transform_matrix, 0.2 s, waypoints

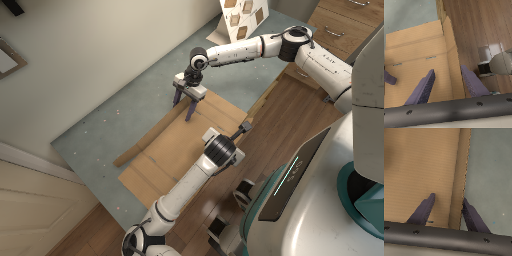R 548 -101 20, 4 38 -93, 100 1 5, 65. L 310 -93 64, 10 -47 -88, -99 0 -12, 67. Base. Camera 237 179 688, 30 -34 -89, -76 -65 -1
right matrix: -0.029 0.999 0.043 0.548 0.927 0.011 0.376 -0.101 0.375 0.051 -0.926 0.020; gripper: 0.065
left matrix: -0.057 -0.993 0.105 0.310 -0.882 0.001 -0.472 -0.093 0.468 -0.119 -0.876 0.064; gripper: 0.067
base: 0.000 0.000 0.000

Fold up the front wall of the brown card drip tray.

right matrix: -0.022 0.999 0.027 0.543 0.929 0.010 0.369 -0.101 0.369 0.034 -0.929 0.010; gripper: 0.066
left matrix: -0.059 -0.989 0.134 0.336 -0.882 -0.011 -0.470 -0.094 0.467 -0.146 -0.872 0.068; gripper: 0.066
